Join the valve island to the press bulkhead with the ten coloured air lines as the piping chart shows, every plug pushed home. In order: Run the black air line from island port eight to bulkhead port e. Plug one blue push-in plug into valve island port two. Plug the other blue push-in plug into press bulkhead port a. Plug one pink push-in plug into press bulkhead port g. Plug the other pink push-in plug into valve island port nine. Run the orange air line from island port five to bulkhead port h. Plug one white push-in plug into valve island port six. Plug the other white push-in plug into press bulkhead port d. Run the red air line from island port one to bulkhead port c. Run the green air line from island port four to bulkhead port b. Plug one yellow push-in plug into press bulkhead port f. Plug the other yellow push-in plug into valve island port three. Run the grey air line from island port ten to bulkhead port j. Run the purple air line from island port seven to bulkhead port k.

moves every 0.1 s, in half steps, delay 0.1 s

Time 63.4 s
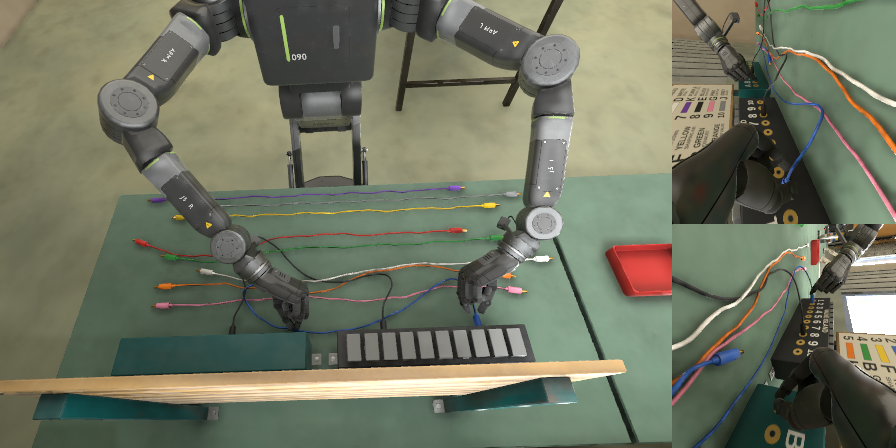C560 R470689296505569428600499505000t514541624i517553625m506544568r490541560l478541554e399612374 L569690304499569428600502501004t515467624i516439625m506457574r490460566l479461560e598612401

L498498498t500496500i501505500
Rt501502499i501498499 L500496498t500496500i501505500
L500494494t500496500i501505500
L498494490t500495500i501505500
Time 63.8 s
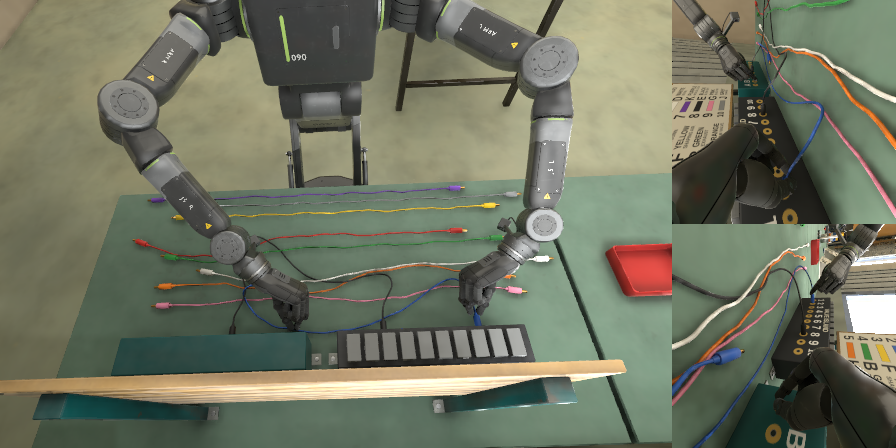C560 R470689295505569428600498505000t514541623i517553625m506544568r490541560l478541554e399612374 L569690303499569428600502501000t515462624i516445626m506457574r490460566l479461560e598612400

L498494486t499495500i500506499
L501494484t499494500i501507498
Rt500503499 L501492482t499495498i500506498
Ri500497499 L501492478t500489496i502511496m500500498r500500499l500500498
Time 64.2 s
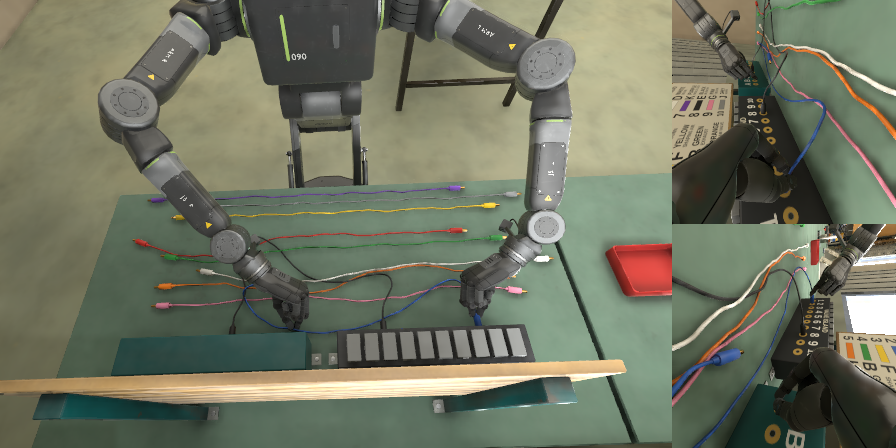C560 R470689296505569428600499505000t515541623i518553625m506544568r490541560l478541554e399612374 L570690302499570428600502500000t516460626i517447626m506457574r490460566l479461560e596613399

L499492476t500484494i503516494m500500497r500500497
L501492474t500482493i503517493m500500497l501500497
Lm500500497r500500497
Lm500500497r500500497l501499497
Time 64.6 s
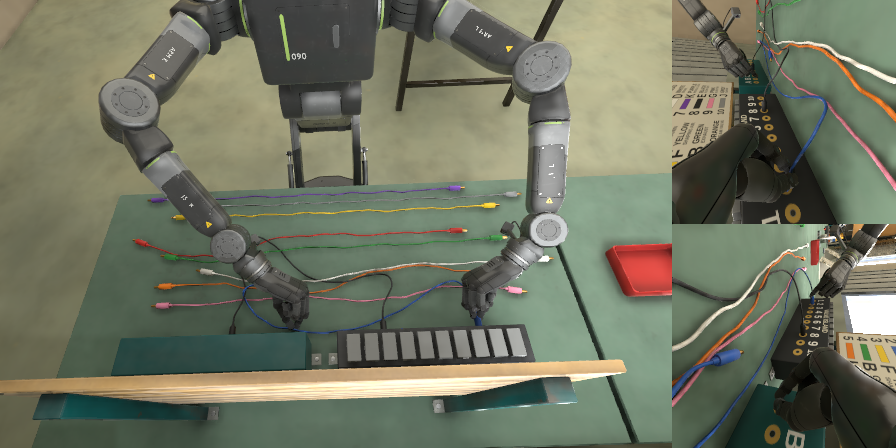C560 R470689296505569428600499505000t514541623i517553625m506544568r490541560l478541554e399612374 L570690301498570429600502500000t519459625i520447626m506457572r490460564l479461558e595613397

Lm500500497
Lm500500497r500500497l500500498
Lm500500497r500499497l500500498
L498494490t499485495i502516494m500500497l500500498
L496496506t499486495i502515494m500500497r500499498l500499498
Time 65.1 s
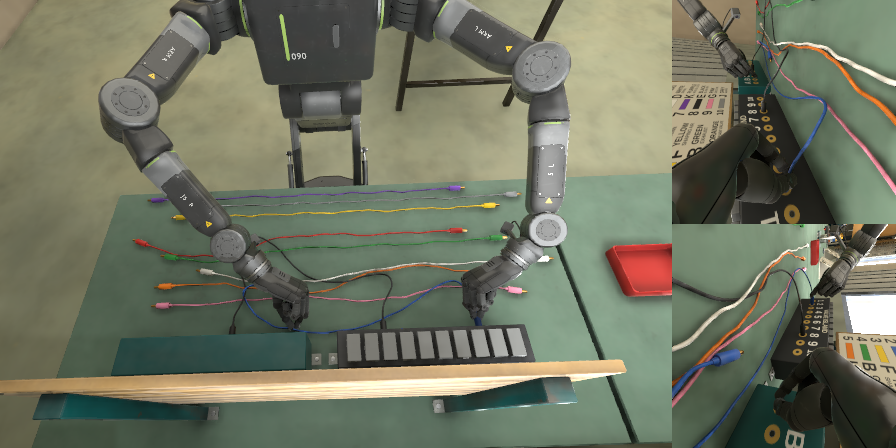C560 R470689296505569428600499505000t514541623i517553625m506544568r490541560l478541554e399612374 L570690301498570429600502500000t517459625i517448626m506457567r490460559l479460554e595614397

L496496512i503514495r500499498l500499498
L498498510t500486495m500499498
L500496508t499487496i502511496r500499499l500499499
Lt498490497i500508497r500498500
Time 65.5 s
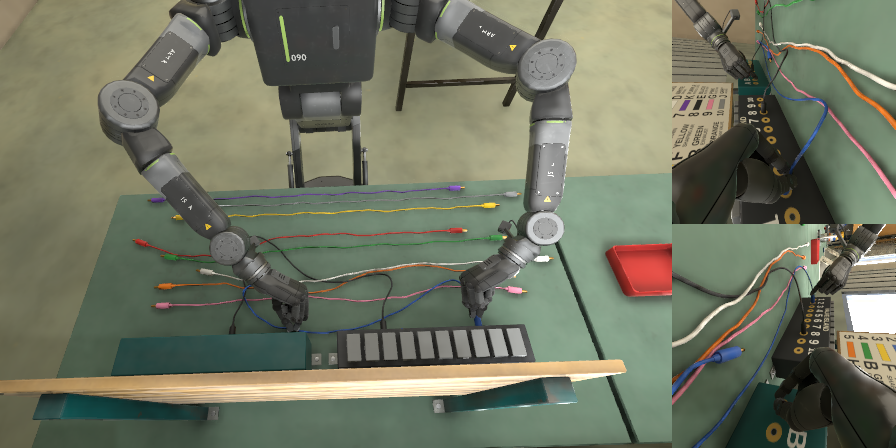C560 R470690295505569428600498505000t514541623i517553625m506544568r490541560l478541554e399612374 L569690302499569428600502501000t518460625i518449626m506456564r490459557l478459552e597613399

Lt498489497i500509497m500500501r500499500l501500501
Lt499488496i501511496
Ll500500501
Lt499493498i501506498m500500502r500501502l500500502
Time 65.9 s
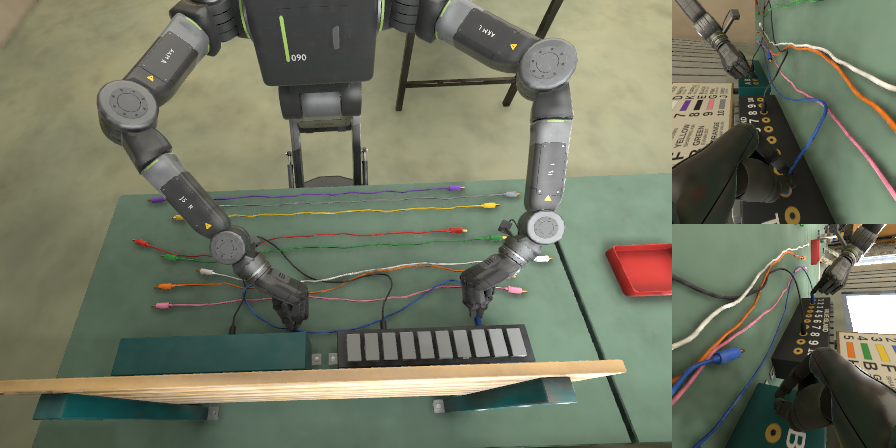C560 R470689295505569428600498505000t514541623i517553625m506544568r490541560l478541554e399612374 L569690302499569428600502501000t516460625i516447626m506456564r490458557l479459552e597613399

L498496504t499503499i500497499m500500506r500501504l501501504
Lt499510499i499490499m500502508r500502507l501502506
Lt499511499i499489499m500501508r500501506
Lt499509500i499490500r500501505l500501504
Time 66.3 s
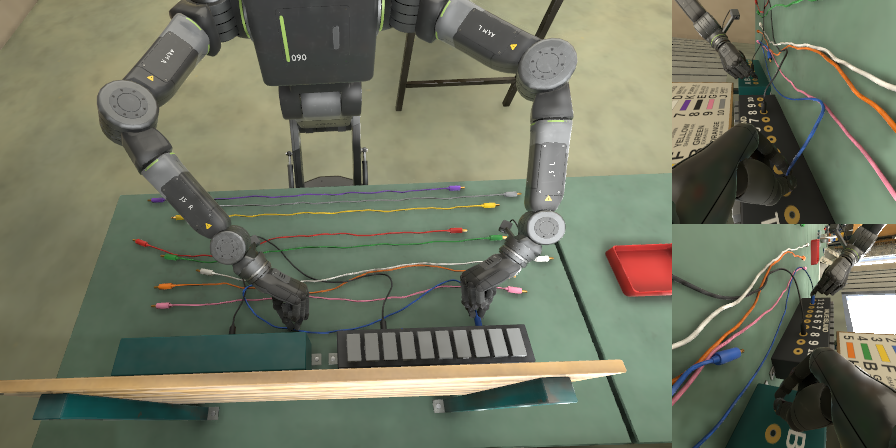C560 R470689295505569428600499505000t514541623i517553625m506544568r490541560l478541554e399612374 L569690302499569428600502501000t516463625i516444625m506456570r490459561l479460556e597613399

L498496502t499504500i499496500
Lt500501500
R498498504500498500500t501502500i500498500m500499501r500500501l501500501 Li500501500
R498496510500494500500t500496501i499504501m500499503r500500502l501499502
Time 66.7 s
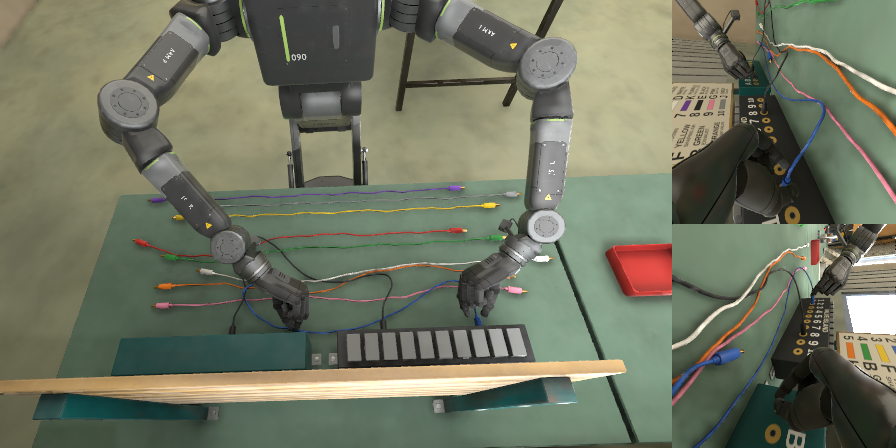C560 R470689296505569428600499505000t514541623i517553625m506544568r490541560l478541554e399612374 L569690302499569428600502501009t515471624i515436625m507457574r490460566l479461560e597613399

R495494518500488500500t501490501i499510501m500500505r500499505l501498503
R493494524500480500500t500488501i498511500m500500506r500499505l500498503
R493496528500474500500t500491500m500500503r500500502
R493496530500468500500t500496500m500500502r500500501l500500502 L498496502
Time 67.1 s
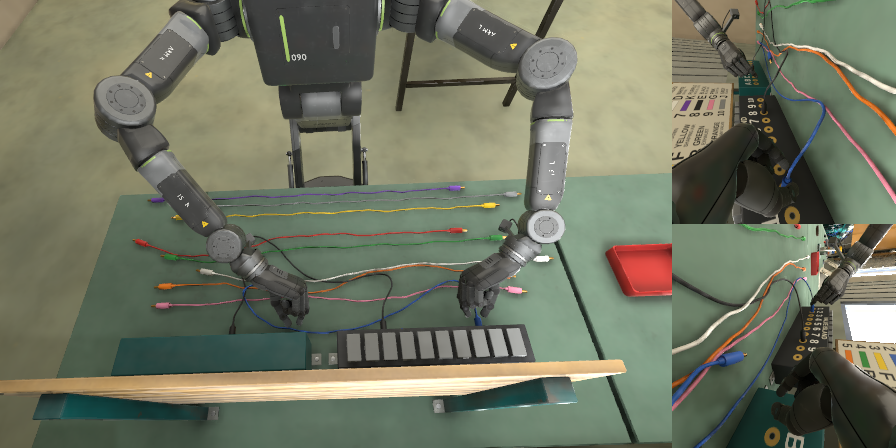C560 R470689298511569429599499513004t515533624i516560626m506544573r490540565l479539557e398609375 L569690302499569428600502501009t515471624i515436625m507457574r490460566l479461560e597613399

R491498528500464500500
R489500526500464500500r500500501
R489500524500464500500e502508498
R491502522502464500500e500516502
